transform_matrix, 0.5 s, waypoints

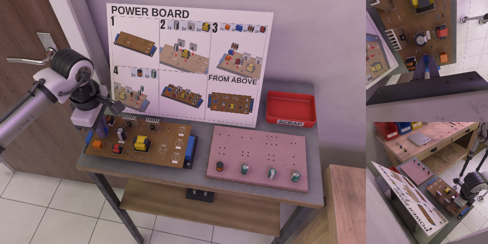R 636 340 53, 0 1 -100, -95 -31 0, 11. Camera 376 -95 675, 49 33 -80, 49 -87 -6
matrix: 0.306 -0.952 -0.003 0.636 -0.952 -0.306 0.005 0.340 -0.006 0.001 -1.000 0.053; gripper: 0.011

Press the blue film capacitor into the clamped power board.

matrix: 0.307 -0.952 -0.002 0.637 -0.952 -0.307 0.005 0.340 -0.005 0.000 -1.000 0.047; gripper: 0.000
